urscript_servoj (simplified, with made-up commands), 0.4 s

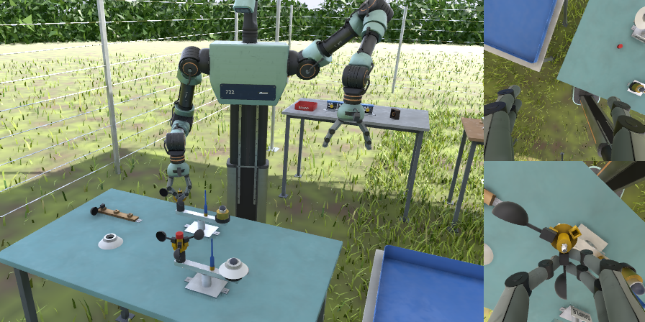R joints -27 13 125 14 -94 -101, 278 -264 160, 3 5 -100, -32 95 3, 6, tips 0 -13 145, 12 13 146, -12 7 146. L joints -21 136 122 121 -49 119, 411 362 452, 0 0 -100, 0 -100 0, 126, tips 0 75 145, 12 -74 147, -12 -74 147. Torso joints 929. Base. Camera 1724 59 885, -93 -4 -36, -5 100 2
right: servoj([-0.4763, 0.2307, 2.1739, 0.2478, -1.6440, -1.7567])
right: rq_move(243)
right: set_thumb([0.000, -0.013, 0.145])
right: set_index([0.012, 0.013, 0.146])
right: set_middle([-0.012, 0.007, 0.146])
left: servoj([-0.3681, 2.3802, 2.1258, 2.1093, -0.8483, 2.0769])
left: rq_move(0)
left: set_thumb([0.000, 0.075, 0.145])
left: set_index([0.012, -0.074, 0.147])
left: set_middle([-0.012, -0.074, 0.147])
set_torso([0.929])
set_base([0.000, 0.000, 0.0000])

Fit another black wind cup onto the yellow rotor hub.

right: servoj([-0.4733, 0.2250, 2.1569, 0.2410, -1.6317, -1.7288])
right: rq_move(255)
right: set_thumb([0.000, 0.003, 0.138])
right: set_index([0.012, -0.001, 0.140])
right: set_middle([-0.012, -0.006, 0.139])
left: servoj([-0.3689, 2.3826, 2.1256, 2.1114, -0.8469, 2.0763])
set_base([0.000, 0.000, -0.0003])
